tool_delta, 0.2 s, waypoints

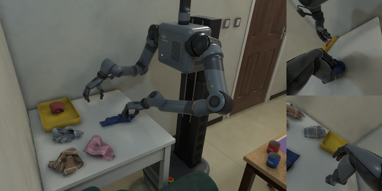R -296 596 1126, 0 100 -1, -93 -1 -38, 62, tips 17 7 124, 27 86 125, 6 86 124, -16 87 121. L -81 675 1046, -32 94 7, 92 33 -22, 9, tips 16 -32 124, 24 -58 125, 6 -57 126, -14 -61 121. Base. Camera 1477, 0 46 89, 100 0 0

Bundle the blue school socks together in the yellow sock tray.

R500500500500500500501t500499500i500500500m500500500r500499500 L500499502505500500491t500495500i499507499m500507499r500504500 B500500500
